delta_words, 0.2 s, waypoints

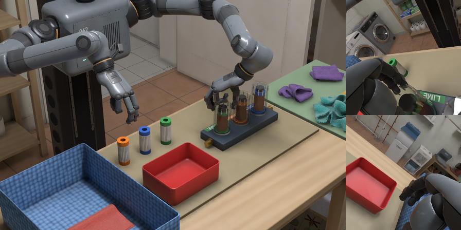R -154 919 1449, 0 100 -1, 65 0 -76, 66, tips 17 5 124, 27 87 125, 6 88 124, -13 40 67. L 160 1008 1631, 1 100 1, 100 -1 -4, 50, tips 17 -13 124, 26 -79 125, 6 -80 125, -13 -41 62. Base. Camera 1990, 0 54 84, 100 1 0

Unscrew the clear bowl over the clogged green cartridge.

R right 0t500500500i500500500m500500500r500500500 L right 1 up 1 ccw 27 close 15t502478497i499512498m500512497r500500497 B500500500
